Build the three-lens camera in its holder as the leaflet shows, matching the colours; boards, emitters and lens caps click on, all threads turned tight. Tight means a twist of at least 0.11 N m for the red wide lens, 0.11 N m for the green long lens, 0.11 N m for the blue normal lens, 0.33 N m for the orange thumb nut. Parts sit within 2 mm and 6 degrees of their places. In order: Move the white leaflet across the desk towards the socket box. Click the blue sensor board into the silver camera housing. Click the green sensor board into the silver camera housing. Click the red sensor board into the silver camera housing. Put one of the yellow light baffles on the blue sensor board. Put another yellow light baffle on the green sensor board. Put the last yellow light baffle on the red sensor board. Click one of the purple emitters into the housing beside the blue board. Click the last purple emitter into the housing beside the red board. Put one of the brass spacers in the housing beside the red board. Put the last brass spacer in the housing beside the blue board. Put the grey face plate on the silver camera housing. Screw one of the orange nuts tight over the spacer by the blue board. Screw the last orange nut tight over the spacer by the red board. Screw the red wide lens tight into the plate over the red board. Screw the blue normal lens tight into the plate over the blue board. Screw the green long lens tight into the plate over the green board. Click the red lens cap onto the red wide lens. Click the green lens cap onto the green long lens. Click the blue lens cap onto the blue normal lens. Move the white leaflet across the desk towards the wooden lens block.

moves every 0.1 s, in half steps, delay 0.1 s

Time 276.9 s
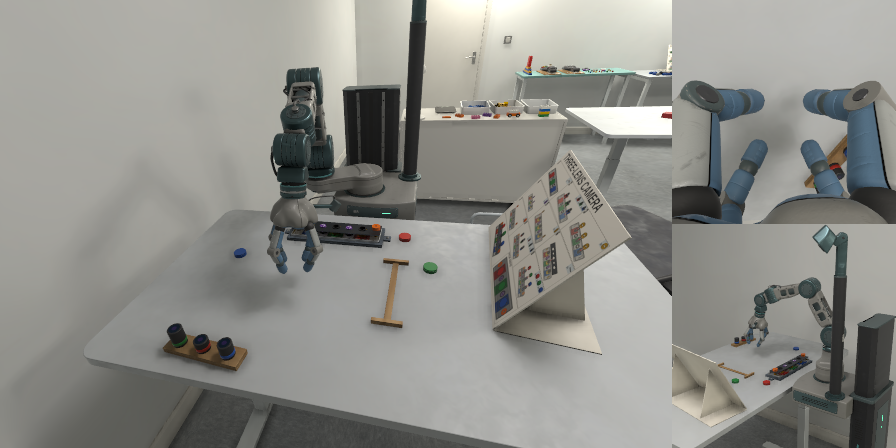C532 R465622397491597476448475418059t500461658i538500657m500539658r461500658e476537483

R425496421494458519500
R425496421494456519500
R425498421494456519500
R424498423495458522500
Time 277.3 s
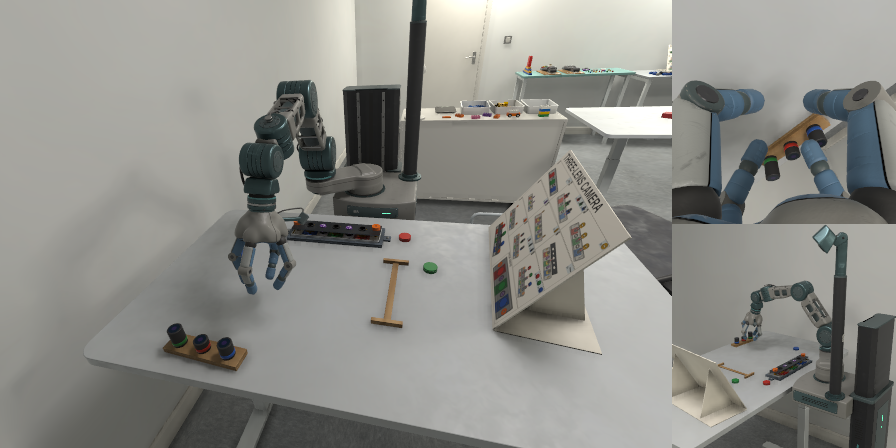C532 R446621379488594468485467407059t500461658i538500657m500539658r461500658e470545468

R425498421495458522500e474548444
R427496422495460522500e473552441
R427496426497462523500e477552441
R436496430497464523500e481552442
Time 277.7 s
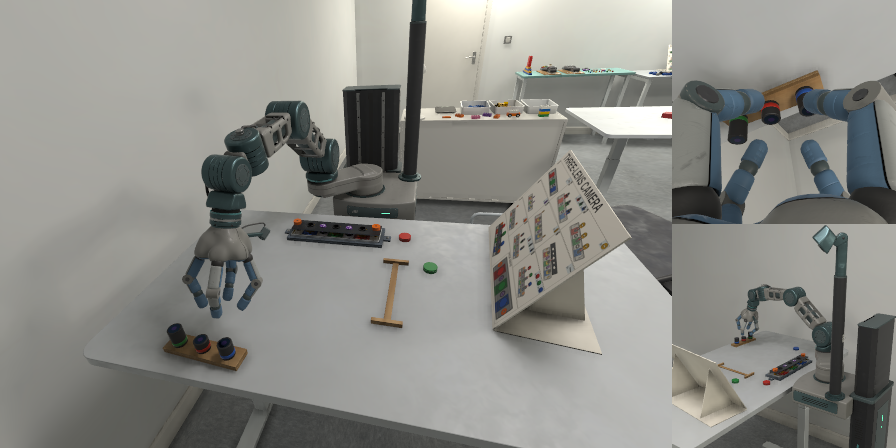C532 R432620364484592463514465407059t500461658i538500657m500539658r461500658e465553459

R449498440497470518500
R459500453496478514500
R473500467497484512500
R484500480497490507500
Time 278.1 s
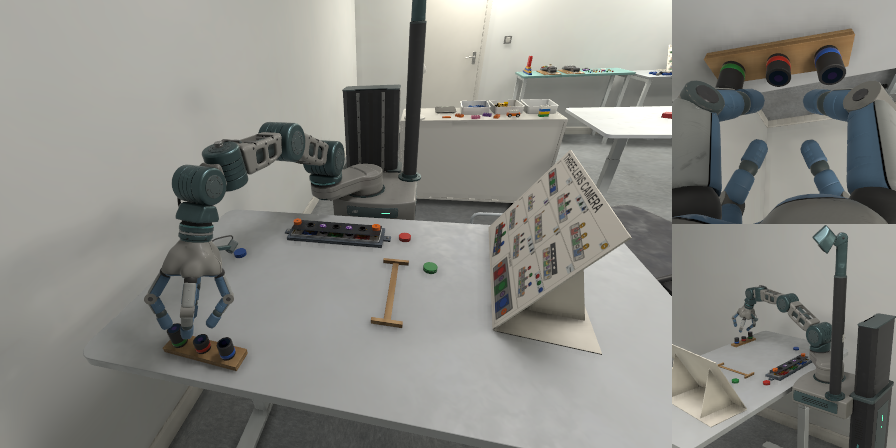C532 R421620353482589459537467413059t500461658i538500657m500539658r461500658e461564447

R493498491
hold
hold
hold
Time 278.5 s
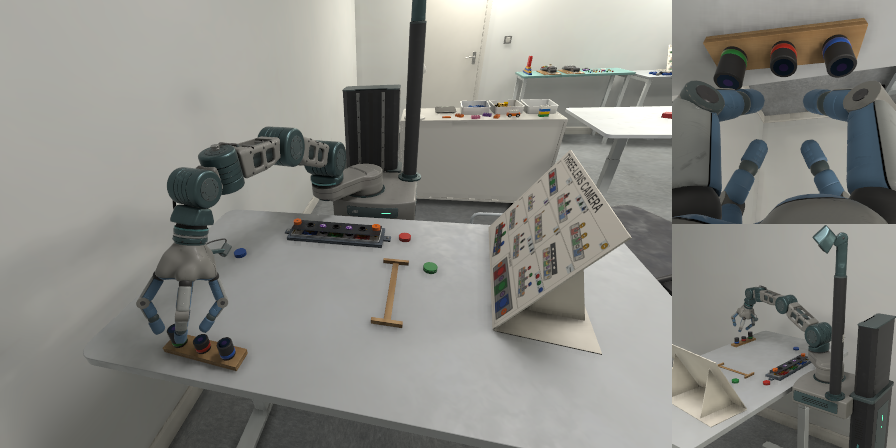C532 R420620351481588457540467415059t500461658i538500657m500539658r461500658e460566445

hold
R499514502
R499528502
R498540504
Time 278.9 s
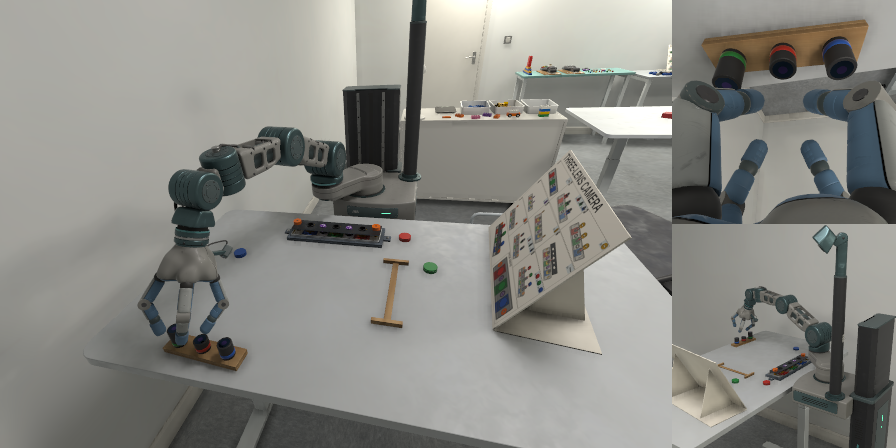C532 R420622351481588457540467414059t500461658i538500657m500539658r461500658e460566445

R501542503
R501538503
R502530501
R497526501
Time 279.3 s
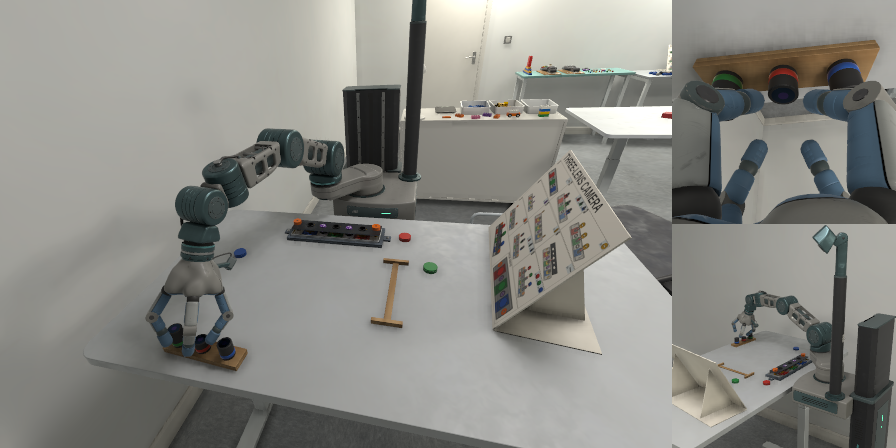C532 R420631352481588457540467415059t500461658i538500657m500539658r461500658e460568446

R500526500
R500522500
R503514499
R500506500
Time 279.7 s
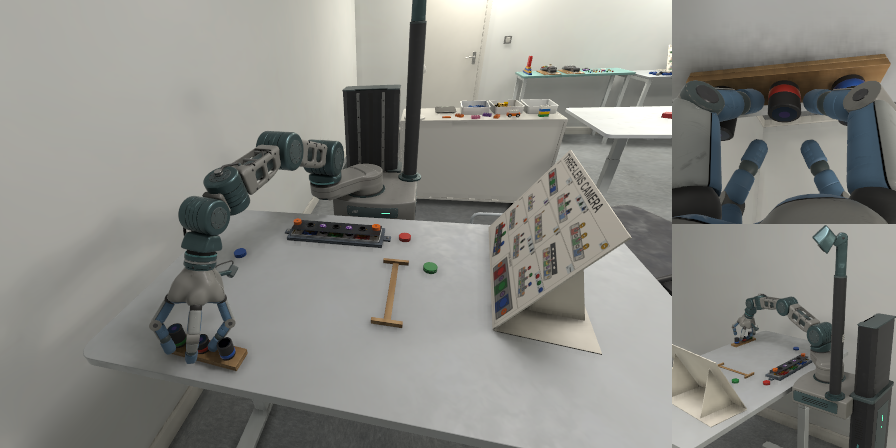C532 R419635352481588457540467415059t500461658i538500657m500539658r461500658e459569446

R500502500
hold
hold
Rt500506500i496500501
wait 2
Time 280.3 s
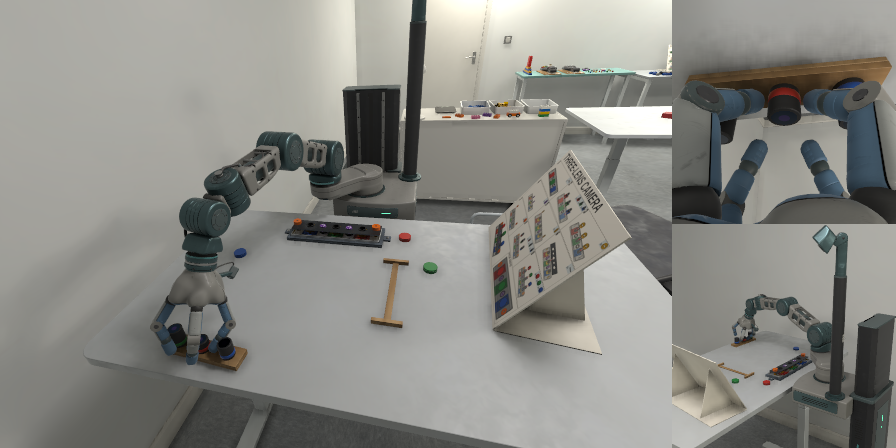C532 R419636352481588457540467415058t500463658i538500658m500539658r461500658e459569446

Ri495500500
Ri494500500
Ri494500500
Rt500501500i494500499
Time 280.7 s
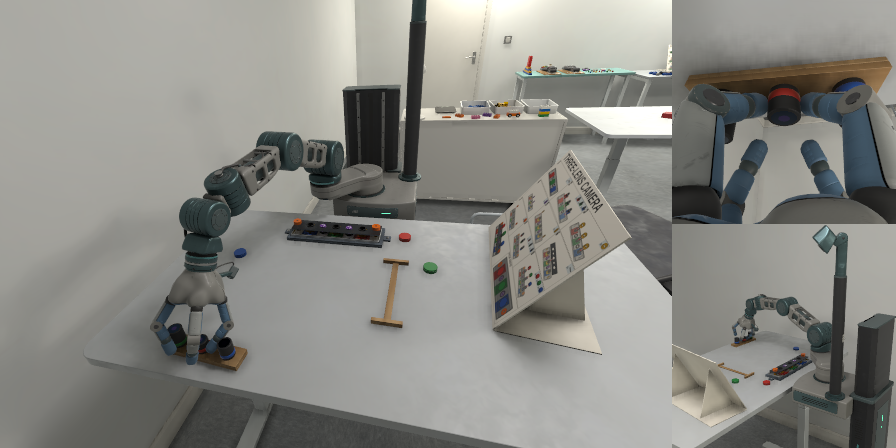C532 R419636352481588457540467415054t500467658i533500659m500539658r461500658e459569446

Rt500502500i492500498
Rt500503499i491500497
Rt500504499i491500497
Ri491500497
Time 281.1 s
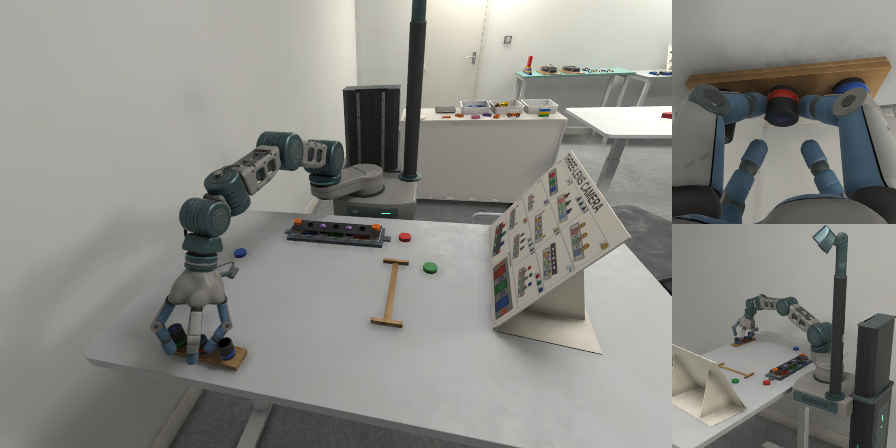C532 R419636352481588457540467415054t500466658i529500659m500539658r461500658e459569446

Rt500506498i491500497
R500496500
R500482500
R503468503501500503500
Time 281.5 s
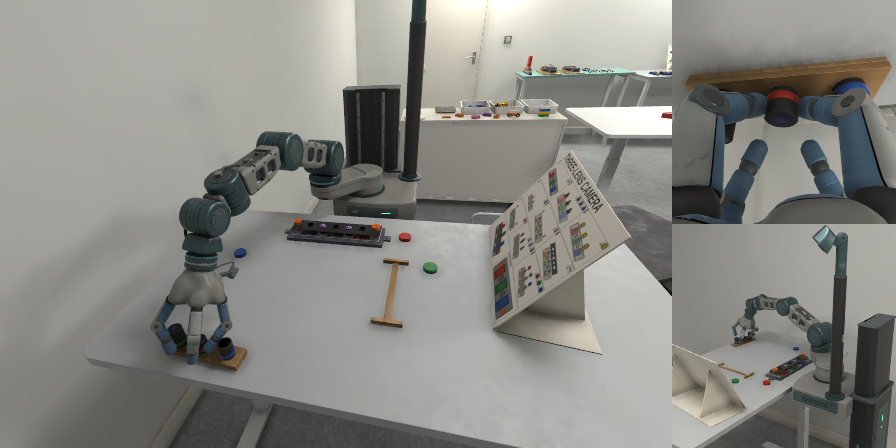C532 R419635352481588457540467414053t500467658i529500658m500539658r461500658e459569446

R511460520501502503500
R524464540500504500500e509458545
R533480566501508498500
R540502582501508498500
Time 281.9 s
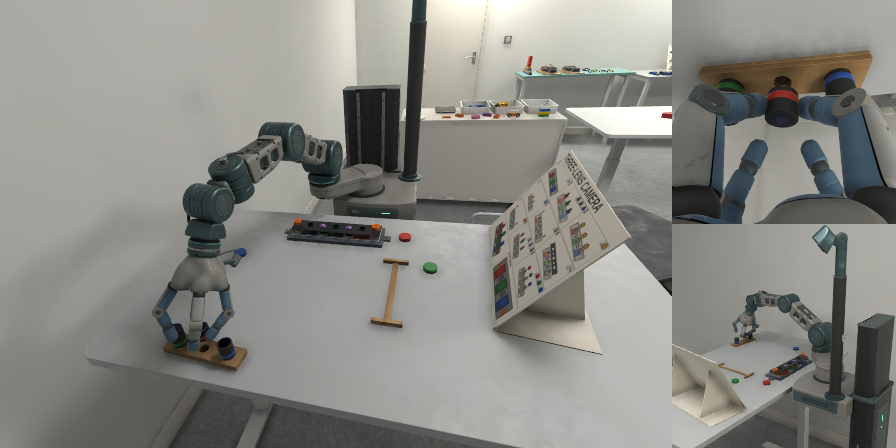C532 R422628355479588457539467414053t500467658i529500658m500539658r461500658e461563451

R544512581501508498500
R540514575501508498500
R531510561501506498500
R526508546501504498500
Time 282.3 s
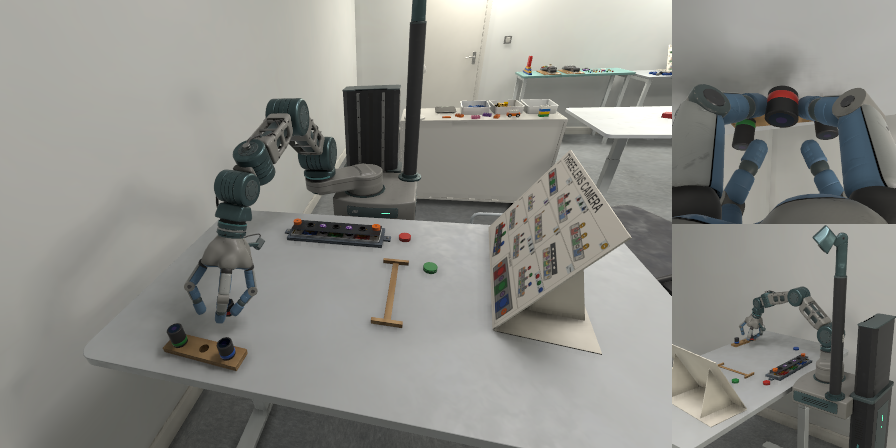C532 R430630373477588458533466412053t500467658i529500658m500539658r461500658e465552466

R517506531503504499500
R509504519
R505502509
R501500503
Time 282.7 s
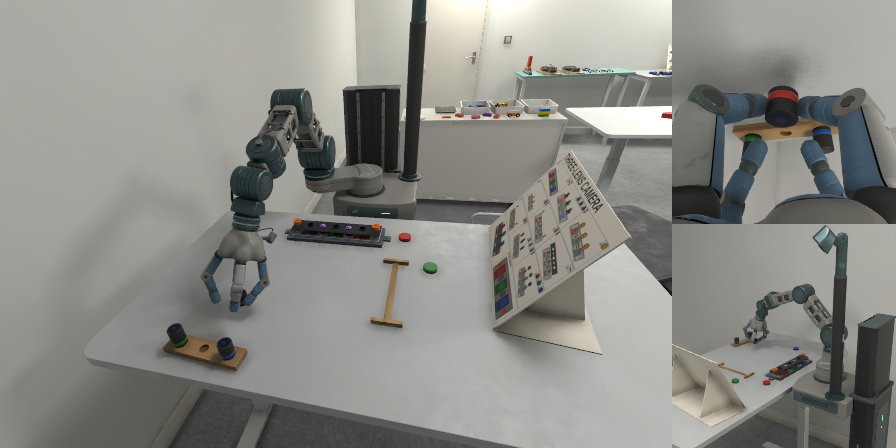C532 R434631380477588459531467411053t500467658i529500658m500539658r461500658e467548472

hold
hold
hold
hold
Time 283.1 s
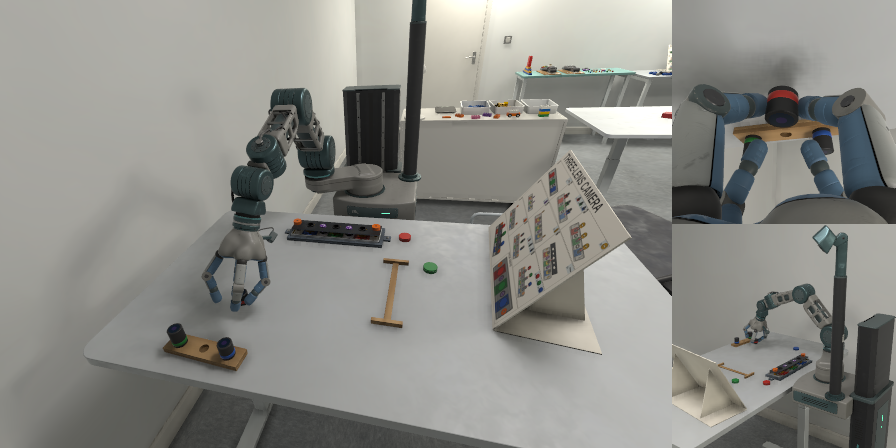C532 R434631380477588459531467411053t500467658i529500658m500539658r461500658e467548472

R500512500
R500524500
R500528500
R502524501
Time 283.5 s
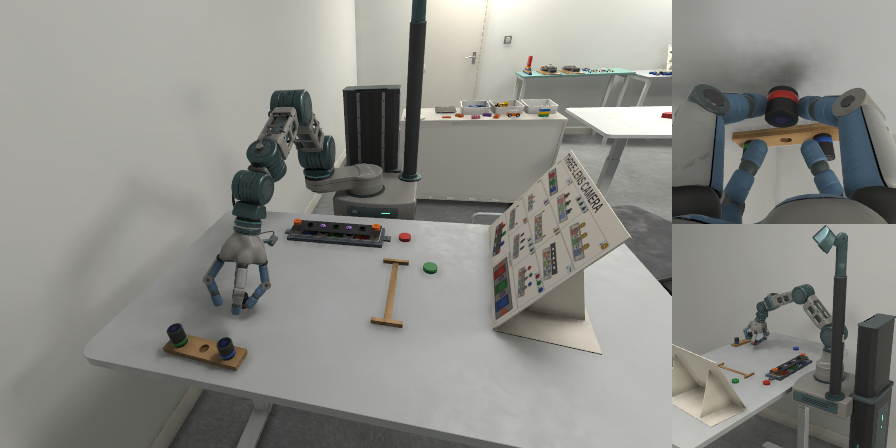C532 R434634380477588459531467411053t500467658i529500658m500539658r461500658e466549471

R502518501
R500512500
hold
R500502500
